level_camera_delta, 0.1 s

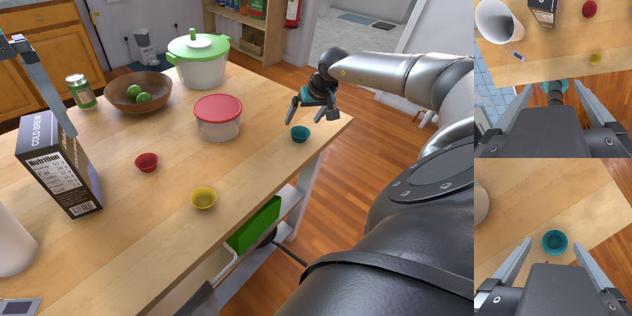R 196 452 604, -6 93 37, 99 2 13, 80. L -250 199 220, 0 100 0, 74 0 67, 80. Camera 531, 0 71 70, 100 0 0

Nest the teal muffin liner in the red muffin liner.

R499504500501501500500 L500500500
